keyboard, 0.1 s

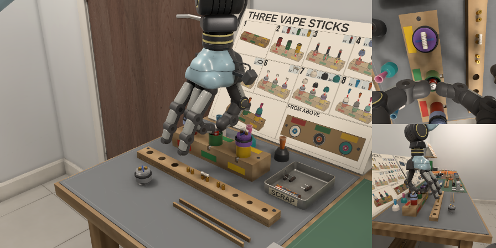R 49 377 793, -3 100 -1, -83 -3 -56, 6, tips 0 -17 159, 30 100 173, 0 12 161, -30 101 173. Camera 448, -1 42 91, 100 3 0

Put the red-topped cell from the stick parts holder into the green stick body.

> x3 thumb 0 -2 2 middle 0 2 2
